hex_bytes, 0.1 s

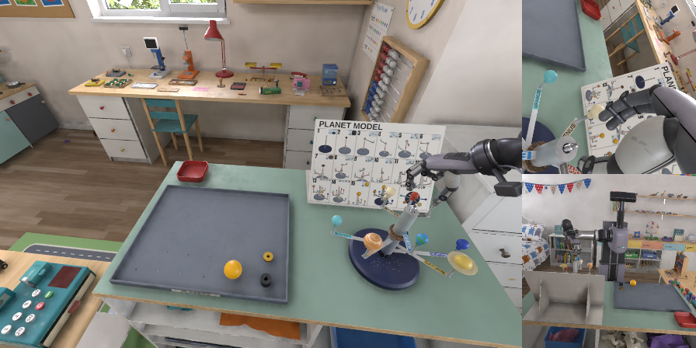R 357 360 355, 0 100 -1, -62 0 79, 39, tips 12 13 104, 20 65 105, 6 65 105, -8 34 56. Base. Head -8 41. Camera 1440, 0 65 76, 100 0 0

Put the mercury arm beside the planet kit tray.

8027FD89E80080080081A800800800800800800800800800800800800800800800800800
